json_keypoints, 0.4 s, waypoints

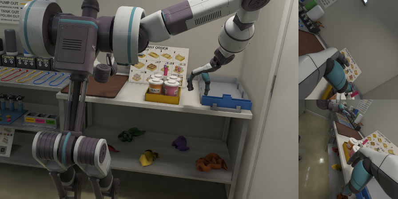R 446 -516 943, -1 0 -100, 58 81 0, 82, tips 21 7 153, 30 109 155, 6 109 155. L 538 -118 1055, 54 -84 3, -84 -54 -4, 64, tips 21 -16 153, 30 -100 155, 6 -101 155. Base. Camera -1121 -403 1452, 93 9 -35, 13 -99 6
{"right": {"points": [447.2, -516.5, 1063.2, 416.7, -557.9, 943.3, 476.0, -474.7, 943.0], "thumb": [20.9, 6.5, 153.0], "index": [29.6, 109.3, 154.8], "middle": [5.7, 109.0, 154.6]}, "left": {"points": [473.0, -17.1, 1051.2, 502.8, -140.7, 1053.8, 573.6, -94.8, 1056.8], "thumb": [21.2, -15.8, 153.4], "index": [29.7, -100.4, 154.7], "middle": [5.8, -100.9, 154.8]}, "base": [0.0, 0.0, 0.000]}

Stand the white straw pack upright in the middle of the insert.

{"right": {"points": [447.4, -517.6, 1062.1, 416.8, -559.2, 942.3, 476.1, -475.8, 941.9], "thumb": [21.0, 6.3, 153.0], "index": [29.6, 108.9, 154.8], "middle": [5.7, 108.6, 154.6]}, "left": {"points": [473.0, -17.6, 1050.7, 500.2, -142.8, 1053.2, 575.7, -94.1, 1056.3], "thumb": [21.3, -13.0, 153.4], "index": [29.7, -103.4, 154.6], "middle": [5.8, -103.5, 154.7]}, "base": [0.0, 0.1, 0.000]}
